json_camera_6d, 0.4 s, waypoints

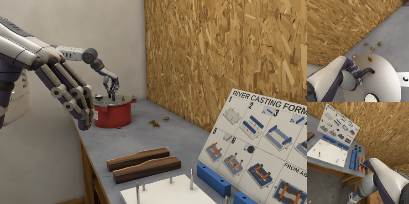R -153 24 342, 2 97 24, 99 -5 11, 96, tips 15 -12 123, 21 106 124, 4 106 125, -13 107 122, -28 104 102. L -232 -55 1376, -2 97 23, -93 7 -36, 8, tips 15 -36 124, 21 -59 125, 4 -59 125, -12 -59 122, -28 -55 109. Camera 450, -2 -97 -24
{"right": {"position": [-0.153, 0.024, 0.342], "rotation": [-0.122, -0.238, 0.964, 0.992, -0.049, 0.114], "gripper": 0.096, "thumb": [0.015, -0.012, 0.123], "index": [0.021, 0.106, 0.124], "middle": [0.004, 0.106, 0.125], "ring": [-0.013, 0.107, 0.122], "little": [-0.028, 0.104, 0.102]}, "left": {"position": [-0.232, -0.055, 1.376], "rotation": [0.365, 0.221, -0.904, -0.931, 0.067, -0.360], "gripper": 0.008, "thumb": [0.015, -0.036, 0.124], "index": [0.021, -0.059, 0.125], "middle": [0.004, -0.059, 0.125], "ring": [-0.012, -0.059, 0.122], "little": [-0.028, -0.055, 0.109]}}

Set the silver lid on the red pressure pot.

{"right": {"position": [-0.153, 0.024, 0.341], "rotation": [-0.122, -0.238, 0.964, 0.992, -0.049, 0.113], "gripper": 0.096, "thumb": [0.015, -0.012, 0.123], "index": [0.021, 0.106, 0.124], "middle": [0.004, 0.106, 0.125], "ring": [-0.013, 0.107, 0.122], "little": [-0.028, 0.104, 0.102]}, "left": {"position": [-0.232, -0.055, 1.376], "rotation": [0.366, 0.222, -0.904, -0.931, 0.064, -0.360], "gripper": 0.030, "thumb": [0.015, -0.025, 0.124], "index": [0.021, -0.070, 0.126], "middle": [0.004, -0.069, 0.125], "ring": [-0.013, -0.069, 0.122], "little": [-0.028, -0.068, 0.109]}}
